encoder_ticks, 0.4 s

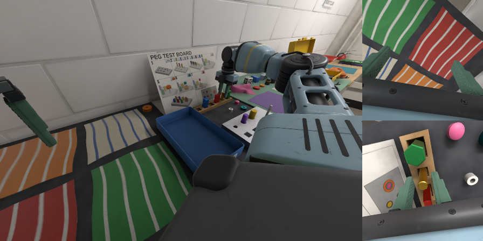R joints 15 103 11 57 104 -89 -101, 391 -754 53, 1 -1 -100, -95 32 -1, 31. L joints 155 11 -82 88 120 -103 82, 432 -2 239, 0 0 -100, 0 100 0, 110. Torso joints 293. Base. Head -54 37. Camera 199 -71 368, 46 -65 -60, -81 -58 0
2220,3218,2178,2696,3235,1034,901,31,3810,2175,1111,3044,3417,871,2983,110,293,0,0,2048,1428,2471

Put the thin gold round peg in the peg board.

2221,3220,2179,2695,3236,1031,900,0,3810,2175,1111,3044,3417,871,2983,110,293,0,0,2048,1430,2472
